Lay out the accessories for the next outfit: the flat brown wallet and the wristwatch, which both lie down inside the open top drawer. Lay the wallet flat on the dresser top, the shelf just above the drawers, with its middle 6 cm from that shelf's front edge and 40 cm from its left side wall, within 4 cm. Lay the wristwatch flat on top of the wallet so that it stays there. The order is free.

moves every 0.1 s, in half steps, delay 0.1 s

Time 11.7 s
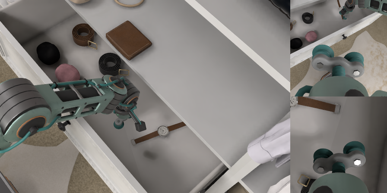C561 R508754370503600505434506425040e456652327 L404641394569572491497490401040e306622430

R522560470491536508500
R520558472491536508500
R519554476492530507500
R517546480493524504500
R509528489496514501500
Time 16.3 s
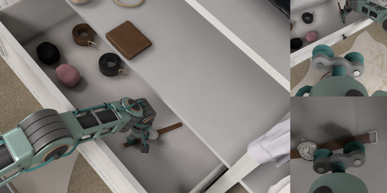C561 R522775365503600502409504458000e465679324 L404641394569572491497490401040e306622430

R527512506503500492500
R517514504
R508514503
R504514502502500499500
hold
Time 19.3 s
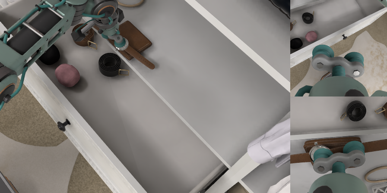C561 R497700409517597519420502560000e441642335 L404641395569572491497490401040e306622430

R510520520
R504518510503500500500
R501514504
R501510502
R502506499501500502500
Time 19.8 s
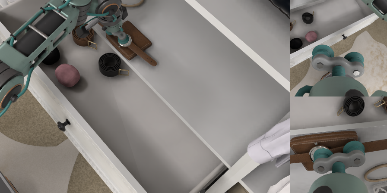C561 R499704415518596521422501563000e441652340 L404641394569572491497490401040e306622430

hold
hold
R500504500501500502530
hold
hold
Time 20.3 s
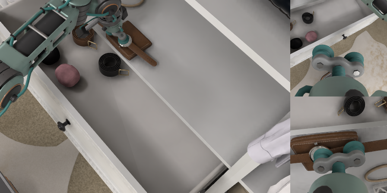C561 R499704415519596521422501563000e441652340 L404641394569572491497490401040e306622430

hold
hold
hold
R499494498
R496482495503500500500
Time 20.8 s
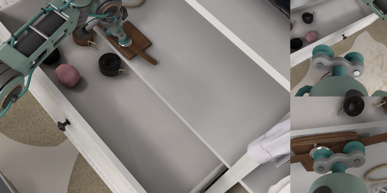C561 R499704415518596521422500563040e441652340 L405641394569572491497490401040e306622430

R491470484506500498500
R481460469509500495500
R466456452513500491500
R453454437518500487500
R446454430519500486500e509400380
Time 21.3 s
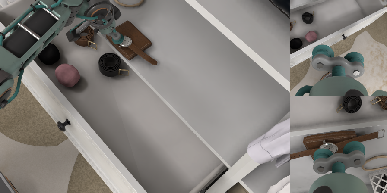C561 R494694408523593529422499563040e442635329 L405641395569572491497490401040e306622430

R444456427519500486500
R448460431518498487500
R451466439518498490500
R461472449513500491500
R470478460510500494500
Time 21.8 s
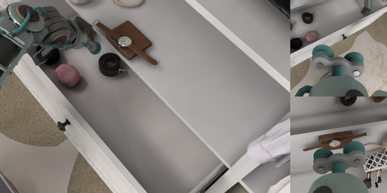C561 R480682390535582546422498562040e442613298 L404641394569572491497490401040e306622430

R480488475507500496500
R492498488
hold
hold
hold
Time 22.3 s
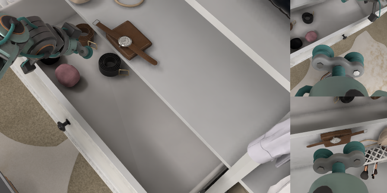C561 R477679385537579550422498562040e441610289 L405641394569572491497490401040e306622430

hold
hold
hold
hold
hold
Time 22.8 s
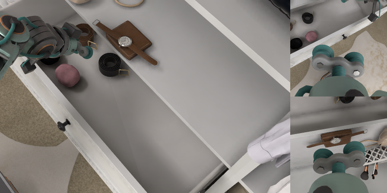C561 R477679385537579549422498562040e441610290 L405641394569572491497490401040e306622430

hold
hold
hold
hold
hold
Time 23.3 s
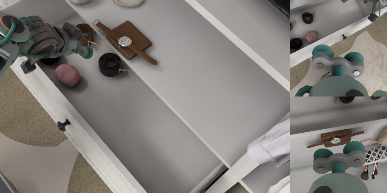C561 R477679385537579549422498562040e441610290 L405641394569572491497490401040e306622430

done
